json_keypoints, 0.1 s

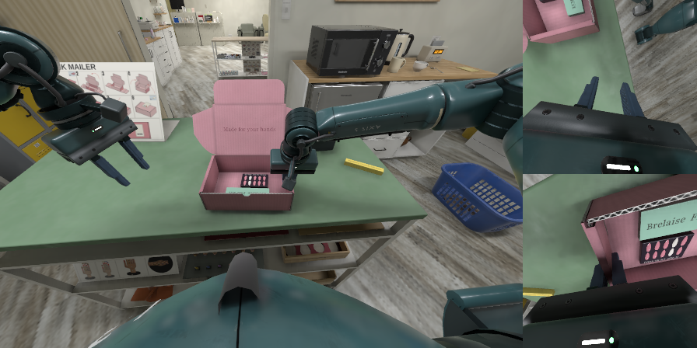R 459 -117 912, 25 -3 -97, 10 99 -1, 9. L 401 241 1031, 0 -17 -99, -86 50 -8, 40. Base. Head -5 44. Camera 111 -7 1287, 71 -6 -70, -9 -100 0
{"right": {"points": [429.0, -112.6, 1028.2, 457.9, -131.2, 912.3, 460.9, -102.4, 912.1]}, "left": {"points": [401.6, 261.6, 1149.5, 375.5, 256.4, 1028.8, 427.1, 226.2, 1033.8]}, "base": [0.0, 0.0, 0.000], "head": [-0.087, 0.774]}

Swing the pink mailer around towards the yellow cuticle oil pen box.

{"right": {"points": [428.5, -113.1, 1020.1, 458.6, -126.5, 904.3, 460.7, -106.3, 904.3]}, "left": {"points": [401.4, 261.4, 1150.0, 375.3, 256.2, 1029.2, 426.9, 226.0, 1034.2]}, "base": [0.0, 0.2, 0.000], "head": [-0.084, 0.774]}
